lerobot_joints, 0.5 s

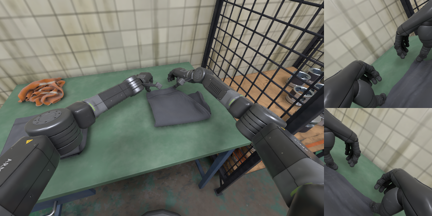R joints 69 23 -58 44 86 -30 -25, 755 -174 859, 32 26 -91, 84 37 40, 30, tips 15 24 125, 21 69 125, 4 70 125, -12 70 122, -28 72 109. L joints 77 3 -86 44 32 -28 58, 740 -45 860, 36 -20 -91, -89 23 -40, 30, tips 15 -24 124, 21 -70 126, 4 -70 125, -12 -70 121, -27 -71 110. Torso joints 264. Base. Head -9 43. Camera 109 -14 1353, 68 -11 -73, -15 -99 1
{"right_j1.pos": 68.7, "right_j2.pos": 23.2, "right_j3.pos": -58.2, "right_j4.pos": 43.6, "right_j5.pos": 86.0, "right_j6.pos": -29.5, "right_j7.pos": -24.8, "right_grip.pos": 31, "right_thumb_x.pos": 15.0, "right_thumb_y.pos": 24.1, "right_thumb_z.pos": 124.8, "right_index_x.pos": 21.0, "right_index_y.pos": 69.0, "right_index_z.pos": 125.1, "right_middle_x.pos": 3.8, "right_middle_y.pos": 69.6, "right_middle_z.pos": 125.0, "right_ring_x.pos": -12.5, "right_ring_y.pos": 69.7, "right_ring_z.pos": 121.6, "right_little_x.pos": -28.1, "right_little_y.pos": 71.9, "right_little_z.pos": 109.1, "left_j1.pos": 77.2, "left_j2.pos": 2.6, "left_j3.pos": -85.9, "left_j4.pos": 44.1, "left_j5.pos": 31.8, "left_j6.pos": -28.4, "left_j7.pos": 58.0, "left_grip.pos": 32, "left_thumb_x.pos": 14.6, "left_thumb_y.pos": -24.4, "left_thumb_z.pos": 124.4, "left_index_x.pos": 21.1, "left_index_y.pos": -69.7, "left_index_z.pos": 125.6, "left_middle_x.pos": 4.2, "left_middle_y.pos": -69.8, "left_middle_z.pos": 125.3, "left_ring_x.pos": -12.1, "left_ring_y.pos": -69.6, "left_ring_z.pos": 121.5, "left_little_x.pos": -27.2, "left_little_y.pos": -71.2, "left_little_z.pos": 109.6, "t1.pos": 263.6, "forward.pos": 0.0, "left.pos": 0.0, "turn_left.pos": 0.0, "pan.pos": -8.5, "tilt.pos": 42.9}

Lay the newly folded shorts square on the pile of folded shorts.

{"right_j1.pos": 71.4, "right_j2.pos": 25.4, "right_j3.pos": -63.6, "right_j4.pos": 47.3, "right_j5.pos": 83.2, "right_j6.pos": -29.1, "right_j7.pos": -16.2, "right_grip.pos": 55, "right_thumb_x.pos": 14.9, "right_thumb_y.pos": 10.3, "right_thumb_z.pos": 124.2, "right_index_x.pos": 21.0, "right_index_y.pos": 83.0, "right_index_z.pos": 125.2, "right_middle_x.pos": 3.8, "right_middle_y.pos": 83.5, "right_middle_z.pos": 125.0, "right_ring_x.pos": -12.5, "right_ring_y.pos": 83.7, "right_ring_z.pos": 121.6, "right_little_x.pos": -27.5, "right_little_y.pos": 86.0, "right_little_z.pos": 109.1, "left_j1.pos": 79.0, "left_j2.pos": 3.0, "left_j3.pos": -85.7, "left_j4.pos": 46.4, "left_j5.pos": 32.3, "left_j6.pos": -32.6, "left_j7.pos": 58.4, "left_grip.pos": 56, "left_thumb_x.pos": 15.0, "left_thumb_y.pos": -9.7, "left_thumb_z.pos": 124.4, "left_index_x.pos": 21.1, "left_index_y.pos": -83.6, "left_index_z.pos": 125.6, "left_middle_x.pos": 4.2, "left_middle_y.pos": -83.8, "left_middle_z.pos": 125.4, "left_ring_x.pos": -12.2, "left_ring_y.pos": -83.4, "left_ring_z.pos": 121.5, "left_little_x.pos": -27.3, "left_little_y.pos": -86.1, "left_little_z.pos": 109.1, "t1.pos": 264.2, "forward.pos": -0.1, "left.pos": -0.1, "turn_left.pos": 0.0, "pan.pos": -8.4, "tilt.pos": 42.9}
